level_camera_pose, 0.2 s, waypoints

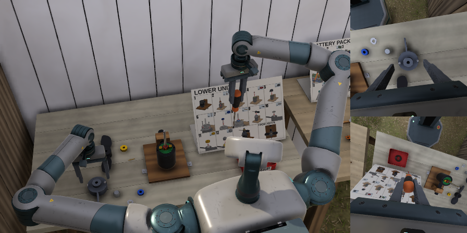R 206 1086 1195, -1 100 0, -95 -1 -31, 29. L -376 1366 1040, 0 100 0, -98 0 -18, 98. Camera 2287, -2 70 71, 100 3 0
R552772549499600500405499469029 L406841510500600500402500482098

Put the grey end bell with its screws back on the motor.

R551772549499600500405499469000 L406845510500600500402500481098
